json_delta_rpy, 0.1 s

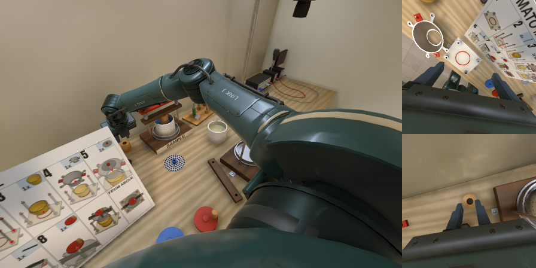R 669 -168 86, 41 0 -91, -2 -100 -1, 29. L 334 236 318, -1 0 -100, 50 -87 0, 110. Base. Head -45 42. Camera 88 -59 546, 52 -53 -67, -71 -71 0

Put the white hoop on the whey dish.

{}
